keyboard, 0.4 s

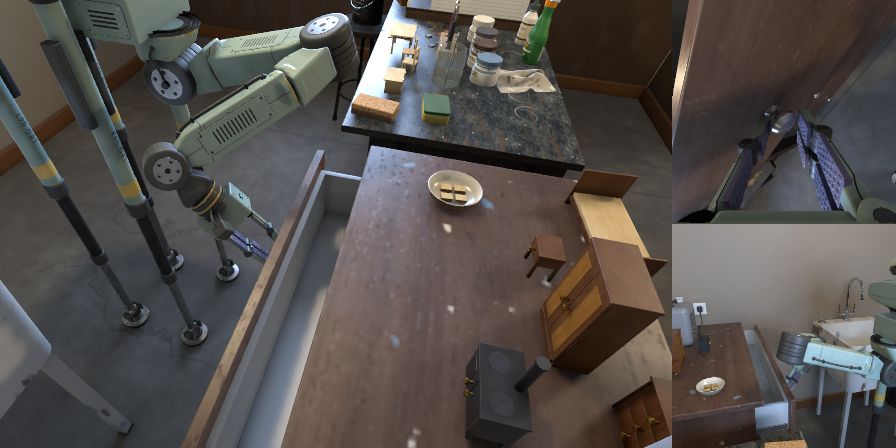R -105 598 500, 63 77 -3, -73 59 -35, 34. Camera 658, 3 72 69, 100 -4 0

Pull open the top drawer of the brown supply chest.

> a77 w18 x33
